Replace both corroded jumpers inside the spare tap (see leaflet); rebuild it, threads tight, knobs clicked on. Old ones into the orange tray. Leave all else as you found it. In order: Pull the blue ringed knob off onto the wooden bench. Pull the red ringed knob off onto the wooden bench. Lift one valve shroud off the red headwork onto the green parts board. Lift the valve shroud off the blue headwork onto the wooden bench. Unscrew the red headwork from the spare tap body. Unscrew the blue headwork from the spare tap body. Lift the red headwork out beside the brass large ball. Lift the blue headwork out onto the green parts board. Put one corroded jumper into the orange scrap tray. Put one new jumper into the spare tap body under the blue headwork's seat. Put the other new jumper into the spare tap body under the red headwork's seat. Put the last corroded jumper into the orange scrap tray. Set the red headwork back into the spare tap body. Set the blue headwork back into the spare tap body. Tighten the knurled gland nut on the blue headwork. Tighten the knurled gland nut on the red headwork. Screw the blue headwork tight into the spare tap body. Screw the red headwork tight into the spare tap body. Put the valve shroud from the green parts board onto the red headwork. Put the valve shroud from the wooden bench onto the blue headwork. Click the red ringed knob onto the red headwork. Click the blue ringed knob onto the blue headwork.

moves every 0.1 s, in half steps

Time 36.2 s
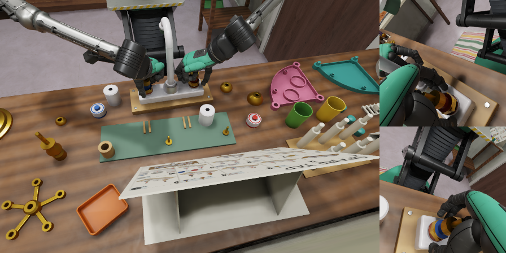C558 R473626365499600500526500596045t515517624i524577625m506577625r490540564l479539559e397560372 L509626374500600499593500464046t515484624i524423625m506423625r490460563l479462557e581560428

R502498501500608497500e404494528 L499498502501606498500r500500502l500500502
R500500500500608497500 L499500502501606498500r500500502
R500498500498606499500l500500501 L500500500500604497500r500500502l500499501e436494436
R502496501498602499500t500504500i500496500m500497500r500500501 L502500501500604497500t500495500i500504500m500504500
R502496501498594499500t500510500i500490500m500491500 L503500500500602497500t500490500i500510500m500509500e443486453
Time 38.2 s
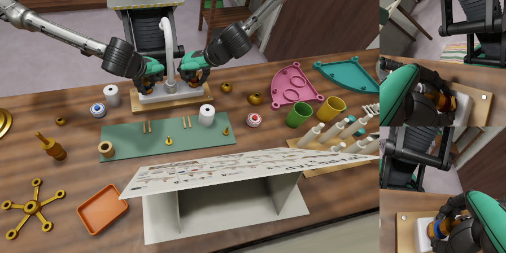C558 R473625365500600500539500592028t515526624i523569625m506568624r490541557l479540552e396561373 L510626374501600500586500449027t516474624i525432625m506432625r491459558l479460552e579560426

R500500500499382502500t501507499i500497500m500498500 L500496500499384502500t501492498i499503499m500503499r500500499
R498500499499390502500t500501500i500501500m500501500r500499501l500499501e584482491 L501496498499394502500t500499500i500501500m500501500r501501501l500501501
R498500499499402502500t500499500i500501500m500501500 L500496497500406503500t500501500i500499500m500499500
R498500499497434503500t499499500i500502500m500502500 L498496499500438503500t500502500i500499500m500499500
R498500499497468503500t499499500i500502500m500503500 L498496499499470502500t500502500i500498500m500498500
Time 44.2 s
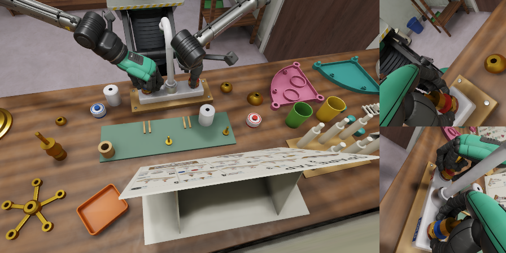C558 R473625365500600500600500501029t515523624i524568625m506567625r490540566l479539559e372553381 L510625374500600500486500401028t515475624i524432625m506433624r490460561l479460555e560558407

R500500500500422500500t500512498i499494499m500494498r500500497 L499498502500418500500
R500500500502404501500t500513497i499494499m500494498r500500497l500500498 L499498502500402500500t502486497r500499498l500499498e553506543
R500500500502388501500t499512497r500500497l501501498 L499498502502386501500
R500500500503378500500i499493498r500500497l501501498 L500498500500378503500e572500573
R500498500503374500500r500500497l500501498 L500496500500376503500r500499499l500499499
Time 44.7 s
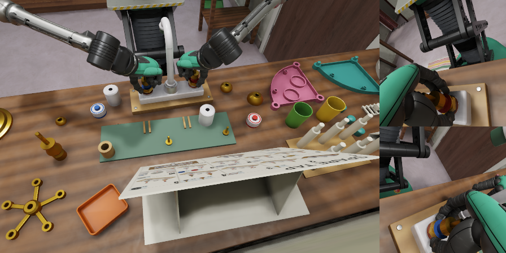C558 R473625365500600499568501574027t516525624i524567625m506566625r491540560l479540555e387560375 L509625375501600500565500424028t515475624i524432625m506433624r490459557l478459552e574560419

R500500500502376501500e612500473 L501496498499376502500
R500500500502378501500t499509498i499495499m500495498l500500498e609484478 L501496498499378502500t502489498i499505499
R500498500500384503500t500504499i500498499m500498499r500500501l501500500 L501496498499388502500t501496500i500502500m500502500
R501498498500394503500t501500500i500501500m500501500l501500501 L501496498500398503500t500501500i500501500m500500499r500501501l500501501
R501498498500416503500t500499500i500501500m500501500e557488499 L500494500499420504500t500502500i500499500m500499500e519482546
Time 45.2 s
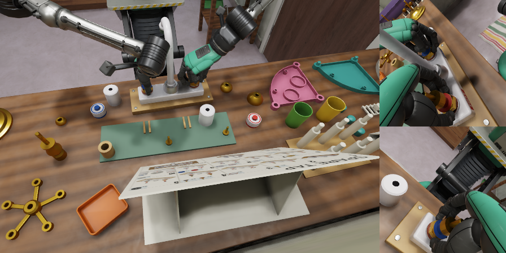C558 R473625365500600500459500591029t517524624i524568625m506567625r491540559l479541553e412558370 L510625374501600501596499528029t515475624i524430626m506431625r490459557l478459551e587557439

R500500500499452502500t500498500i500502500m500502500 L498496499497456503500t500502500m500499500
R500500500499480502500t499497500i500502500m500502500 L498498499497482500500t500503500i500498500m500498500
R498500499500494500500t499495500i500505500m500506500r500500501l500499501 L500500500t500505500i500495500m500495500r500500501
R500500500500516500500t499493500i500507500m500508500r500500502l500499502 L500500500501514498500t500506500i500494500m500493500r500500502l501502502
R499500502500556500500t499496500l500499504 L500500500501548498500t500505500r500499504l501502503
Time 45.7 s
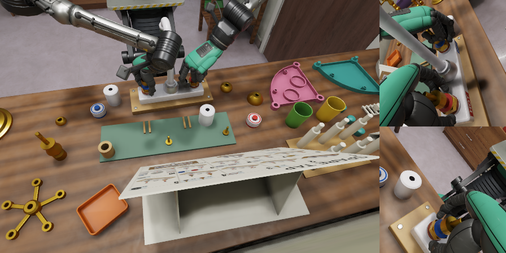C558 R473625365500600500443500582041t516518624i524574625m506574625r491540561l479540555e415557370 L510625374500600500590500544040t515481624i524425625m506426625r490459558l478460553e588555442

R499500502500588500500t499498500r500500502e446508501 L499500502498578499500r500500504l501501505
R497500500500602500500r499500502l500500503 L497500500500596500500i500499500
R499500502500606500500l500500502 L497498500500602500500r500500502
R499500502500606497500r500500502e407504515 L499500502500604500500r500500502l500500502e452510424
R499498502500606497500r500500502 L499500502500606500500m500500501
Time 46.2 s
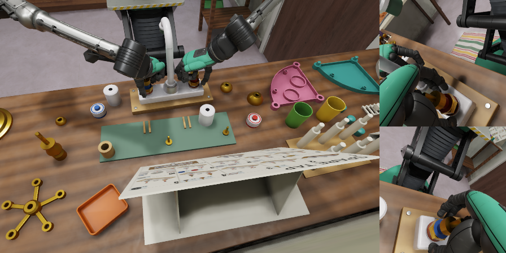C558 R473625365499600500527501596046t515516624i524577625m506577625r490540564l479539559e397559372 L509625374500600500593500464046t515483624i524423625m506423625r490459563l479461558e581559428

R500498500500608497500r500500502e405492526 L499498502500606500500r500500502l500500502
R499500502500608497500 L499500502500606497500r500500502e437500429
R502498501498608499500 L500500500500604497500
R502496501498602499500t500504500i500496500m500496500 L502500501500604497500t500495500i500505500m500505500e440490445
R502496501500594497500t500510500i500490500m500490500 L503502503500602497500t500490500i500510500m500511500
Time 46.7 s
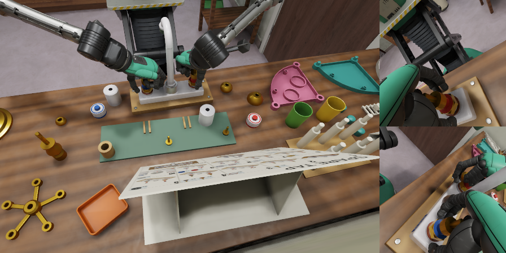C558 R473625365498600500594502534044t515517624i524576625m506577625r490540566l479539559e376555379 L509625375499600500525500403044t515483624i524424625m506424626r490459566l478461560e565559411

R502496501500576497500t500502500i500499500m500499500 L503500500500590497500t500497500i500501500m500502499
R503496503500546497500t500506499i499498499m500498499r500500499l500500499 L501500498500556497500i500501500m500502500
R503498503498520499500t501511498i499497499m500497499r500500497l500500497 L501500498500524497500i500505500m500504500
Rt501515497i499494499m500494498l501500497 Lt501495499i499505499m500504499l500500499
R502500501500490500500r500500497 L503500500498488499500t500499500i500502500m500501500l501500500e503494503
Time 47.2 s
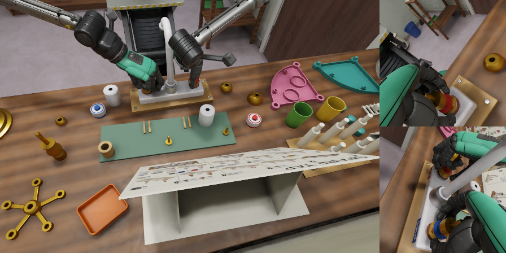C558 R473625365500600500600500496030t515524624i523569624m506569624r490540563l479539557e371553382 L509625375500600501481501402032t515478624i524431626m506433625r490459566l478461560e559558406

R502498501500462500500t501514497i500495499m500496499r500500497l501501498 L500500500498452499500t500495500i500501500m500502500
R503498500500434500500l500500498 L500498500500418500500t500497500i500503500m500502500
R503500500500410500500m500496499r500500497l500500498 L502500501502402501500t501492498i499505499m500505498r500500498l500500498e551508539
R502500501501398498500i499495499r500501497l500500498 L503500500500398500500t502486497i499507498m500507497r500500497
R502500501503392500500m500496499l500501498e578520465 L503498500500396500500t503486497m500505498l501500497
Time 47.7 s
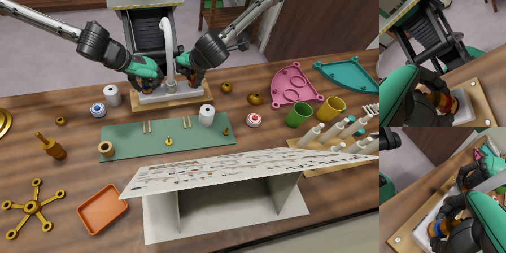C558 R473625365500600499585501553028t516525624i524568624m506568624r490540559l479540554e379557378 L509625374501600500547500412027t513476624i524434625m506434625r490459564l479461558e569559413

R502500501502390501500r500501498l500501498 L502498501500394503500t504486497i499507498m500506498r500500497l501500497
R503498503500390500500e596504469 L502498501500394503500r500500497e563496574
R502500501503390500500 L503496503499396502500l500500498
R502500501502390501500t499512497r499501499l500501499e598496482 L503496503500396500500r499500497l500500498
R502498501502392501500t499508498i500496499m500497499r500501499 L502496501500398503500t503491498i499505499m500505499r500500498
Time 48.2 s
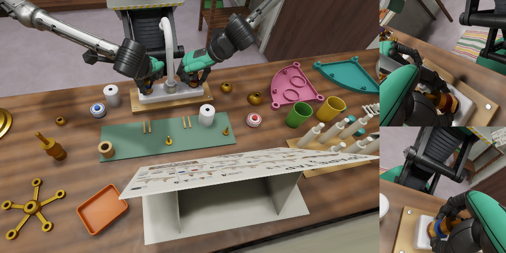C558 R473625365500600500504500600028t516526624i523568625m506568624r490541557l478541552e402558371 L509625374501600500599499486026t513475624i524434625m506434625r490460560l479461554e583558432

R502498501502394501500t500502500i500499500m500499500r501500500l501500500 L502496501499402502500t501498500i500502500m500501500r500500501l500500501
R502500501502402501500t501499500i500501500m500501500r500499501l500499501e568488498 L502496501499412502500t500501500i500499500m500499500
R500500503500434503500t501499500i500502500 L500496503499442502500t500502500
R499498502499468502500t500498500i500502500m500502500 L499496502499474502500t500502500i500499500m500499500
R500500500500488500500t499498500i500503500m500503500 L499498502499492502500t500503500i500498500m500498500
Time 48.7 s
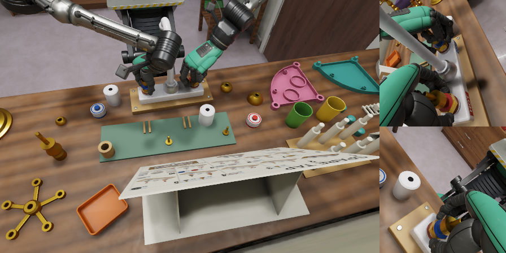C558 R473625365500600500441500581033t517523624i524570625m506570624r490540557l478541552e416556370 L510625374500600500588500547031t513477624i524431625m506432625r490460561l479461555e588555443

R500500500500502500500t499495500i500505500m500506500r500500502l501500501 L499500502500502500500t501506500i500493500m500493500r500500501l501500501
R500500503500540500500t498494500m500506501l501498503 L499500502501534498500t501507500i500492500m500492500r500500502l500500502
R500498503500578500500i500504501r500501504e453508499 L500500500498568499500t502504500l500500503e485504463
R498500499501600498500r500500504l500499504 L498500499498590499500m500497500r500500502l500500502
R498500499501606498500m500501500l500500503e420508507 L497500500500600500500r500500502l500500502
